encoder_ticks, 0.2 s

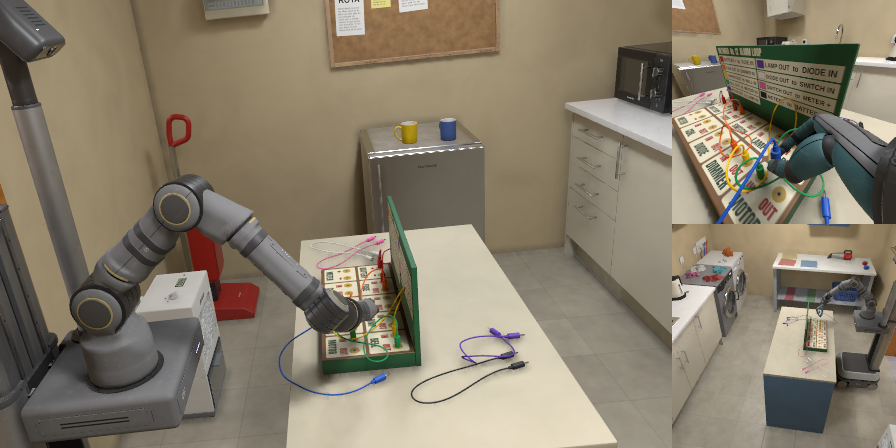R joints 4 39 -9 99 -100 -59 110, 528 80 116, -23 67 -71, 95 33 0, 3, tips 14 28 104, 13 49 106, 6 38 54. Torso joints 543. Base. Camera 495 -974 756, 1 93 -37, 99 -5 -9
2099,2490,1941,3177,907,1373,3295,3,14,28,104,13,49,106,6,38,54,543,0,0,2048

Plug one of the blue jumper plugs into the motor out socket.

2119,2520,1956,3183,952,1373,3220,0,14,37,102,14,41,103,6,38,54,543,0,0,2048
